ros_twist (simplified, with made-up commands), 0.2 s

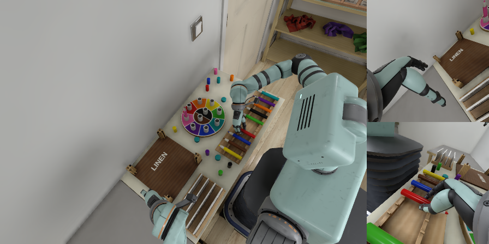R 326 -158 771, -49 -1 -87, -1 100 0, 6, tips 13 26 105, 13 52 106, 6 36 62. L 397 329 1006, 0 0 -100, -100 0 0, 81, tips 13 10 103, 18 -89 104, 3 -90 105. Base. Camera 223 294 1684, 37 -32 -87, -80 -59 -12

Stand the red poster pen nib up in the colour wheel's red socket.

right_twist: {linear: {x: 0.000, y: -0.004, z: 0.019}, angular: {x: 0.00, y: 0.00, z: 0.00}}
right_gripper: {position: 0.000}
right_thumb: {thumb_x: 0.000, thumb_y: 0.035, thumb_z: -0.011}
right_index: {index_x: 0.000, index_y: -0.032, index_z: -0.011}
right_middle: {middle_x: 0.000, middle_y: -0.001, middle_z: -0.013}
left_twist: {linear: {x: 0.000, y: 0.000, z: 0.000}, angular: {x: 0.00, y: 0.00, z: 0.00}}
left_gripper: {position: 0.081}
left_thumb: {thumb_x: 0.000, thumb_y: 0.000, thumb_z: 0.000}
left_index: {index_x: 0.000, index_y: 0.000, index_z: 0.000}
left_middle: {middle_x: 0.000, middle_y: 0.000, middle_z: 0.000}
cmd_vel: {linear: {x: 0.000, y: 0.000}, angular: {z: 0.00}}
